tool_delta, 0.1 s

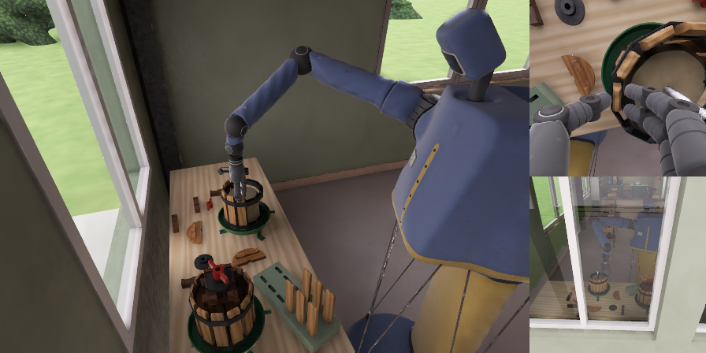R -143 818 1127, 1 100 3, 3 -3 100, 17, tips 0 -20 176, 15 19 178, -15 20 177. Base. Camera 1095, -2 54 84, 100 4 0

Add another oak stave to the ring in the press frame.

R491490467500500507508t500496500i500504501m500503500 B500500500
